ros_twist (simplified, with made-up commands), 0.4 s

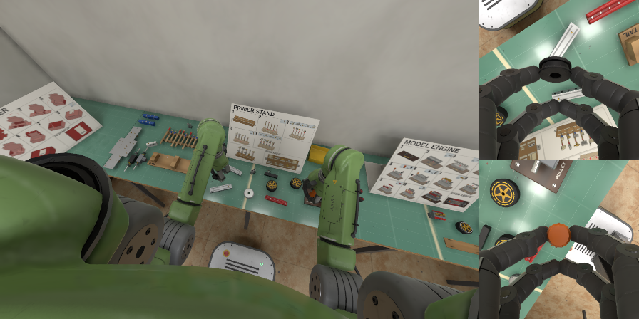R 404 -192 191, 1 -1 -100, -86 -51 -1, 16, tips 18 -16 146, 18 16 146, -18 6 143, -18 -6 143. L 401 190 191, 0 1 -100, 51 86 1, 26, tips 18 17 146, 18 -25 146, -18 -6 144, -18 7 144. Base. Camera 98 18 845, 50 13 -85, 26 -97 0

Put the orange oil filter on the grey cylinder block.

right_twist: {linear: {x: 0.117, y: -0.127, z: -0.063}, angular: {x: -0.43, y: -0.43, z: 0.98}}
right_gripper: {position: 0.001}
right_thumb: {thumb_x: 0.000, thumb_y: 0.000, thumb_z: 0.000}
right_index: {index_x: 0.000, index_y: 0.000, index_z: 0.000}
right_middle: {middle_x: 0.000, middle_y: 0.000, middle_z: 0.000}
right_ring: {ring_x: 0.000, ring_y: 0.000, ring_z: 0.000}
left_twist: {linear: {x: 0.001, y: 0.000, z: 0.000}, angular: {x: 0.00, y: 0.00, z: 0.00}}
left_gripper: {position: 0.010}
left_thumb: {thumb_x: 0.000, thumb_y: 0.000, thumb_z: 0.000}
left_index: {index_x: 0.000, index_y: 0.000, index_z: 0.000}
left_middle: {middle_x: 0.000, middle_y: 0.000, middle_z: 0.000}
left_ring: {ring_x: 0.000, ring_y: 0.000, ring_z: 0.000}
cmd_vel: {linear: {x: 0.000, y: 0.000}, angular: {z: 0.000}}
